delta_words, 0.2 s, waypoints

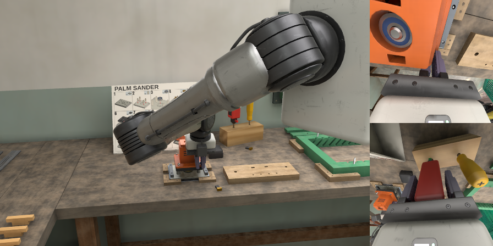R 206 383 1367, -1 100 2, 91 0 41, 56. L 40 493 1017, -2 99 16, 100 0 10, 8. Base. Camera 564, -1 32 95, 100 2 0

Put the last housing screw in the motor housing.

R down 1 away 1 tipaway 0 close 45 L right 0 tipaway 0 open 7 B500500500
